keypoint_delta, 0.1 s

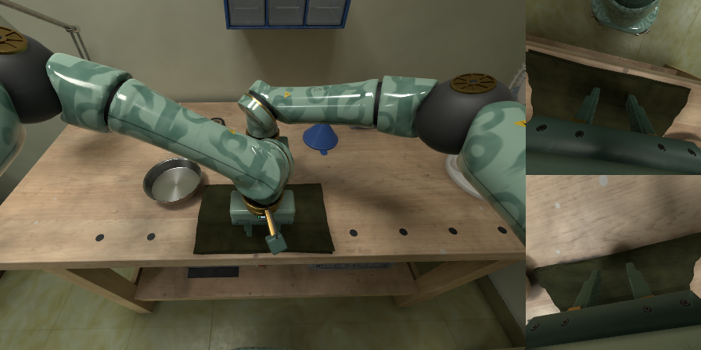R 1 456 369, 1 100 -3, 100 -1 1, 42. L -1 454 226, 0 100 3, -100 0 -2, 44. Base. Head 0 50. Camera 1391, 0 77 64, 100 0 0

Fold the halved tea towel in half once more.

R502513497497499502497500502 L500513498502501498502501498 B500500500
